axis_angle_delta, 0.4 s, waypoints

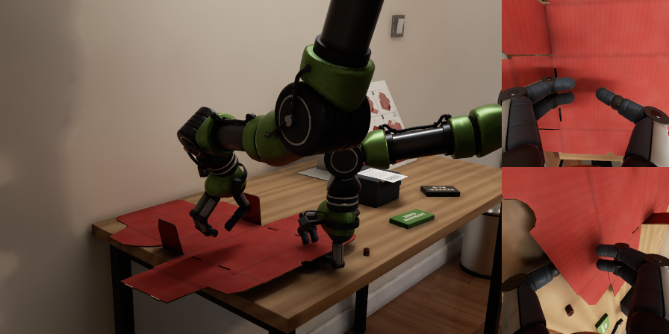R 390 -57 19, 58 -16 -80, 77 -21 60, 28, tips 0 -23 129, 12 22 131, -12 22 131. L 542 69 51, 14 5 -99, -13 -99 -6, 27, tips 0 23 129, 12 -22 130, -12 -22 131. Base. Camera -264 811 501, 67 -69 -27, -72 -70 1

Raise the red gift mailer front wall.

right position: 0.0 0.0 0.0; rotation: -0.24 0.97 0.02 0.1; gripper: 2.8; thumb: 0.0 0.0 0.0; index: 0.0 -0.1 -0.1; middle: 0.0 0.0 0.0
left position: 0.3 -2.0 -5.9; rotation: -0.25 0.52 0.82 9.0; thumb: 0.0 0.0 0.0; index: 0.0 0.0 0.0; middle: 0.0 0.0 0.0
base: 0.0 0.0 0.0
